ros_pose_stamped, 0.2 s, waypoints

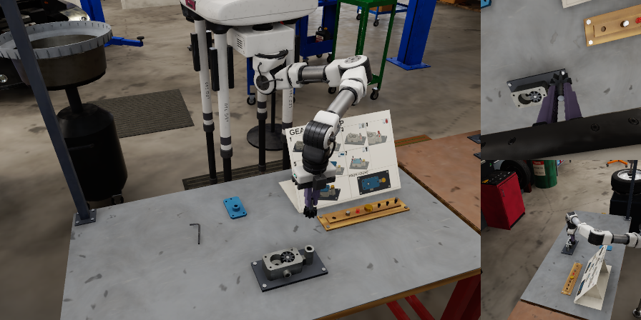R 775 -135 185, -1 1 -100, 10 99 1, 11. Base. Camera 1452 -618 872, -78 31 -55, 39 92 -3
pose: {position: {x: 0.7754, y: -0.1346, z: 0.1846}, orientation: {x: -0.051, y: -0.999, z: -0.003, w: 0.007}}
gripper: {position: 0.0112}
base: {forward: 0.0000, left: 0.0000, turn_left: 0.000}

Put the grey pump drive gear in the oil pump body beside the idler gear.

pose: {position: {x: 0.7985, y: -0.1900, z: 0.1722}, orientation: {x: -0.051, y: -0.999, z: -0.002, w: 0.004}}
gripper: {position: 0.0001}
base: {forward: 0.0000, left: -0.0002, turn_left: 0.000}
